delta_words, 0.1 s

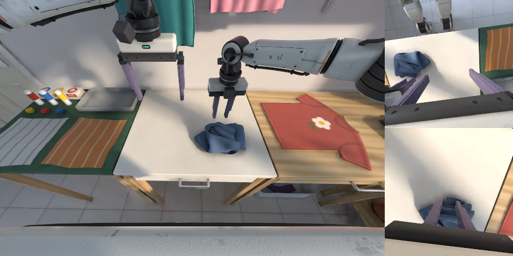R 123 408 398, 0 100 0, 100 0 5, 41. L -104 264 345, 0 100 0, -100 0 0, 128. Base. Head 0 52. Camera 1287, 0 78 62, 100 0 0

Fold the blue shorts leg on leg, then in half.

R left 2 down 3 near 1 cw 9 close 3 L right 0 B500500500
